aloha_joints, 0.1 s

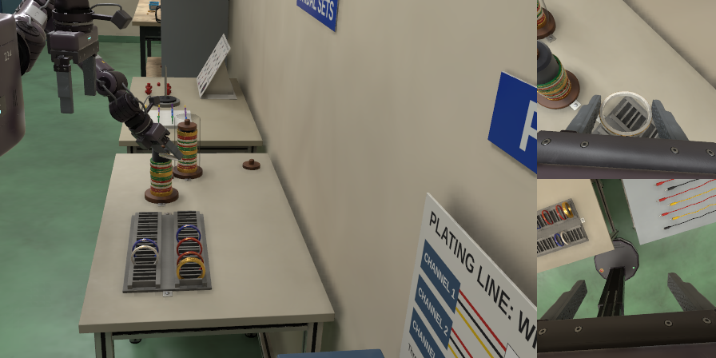R joints -16 147 60 118 -80 60 163, 348 -141 548, 0 0 -100, 0 -100 0, 110. L joints 57 109 -97 126 -16 -38 -41, 376 506 201, 55 36 -76, 73 -64 23, 68. Torso joints 922. Base. Camera 737 -1193 858, -4 92 -39, 100 6 5
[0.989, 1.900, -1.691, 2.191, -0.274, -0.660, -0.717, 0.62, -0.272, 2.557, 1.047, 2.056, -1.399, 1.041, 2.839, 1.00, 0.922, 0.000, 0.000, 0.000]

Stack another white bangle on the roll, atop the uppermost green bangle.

[0.884, 1.968, -1.787, 2.160, 0.124, -0.602, -1.040, 0.55, -0.273, 2.559, 1.047, 2.054, -1.399, 1.040, 2.838, 1.00, 0.922, 0.000, 0.000, 0.000]
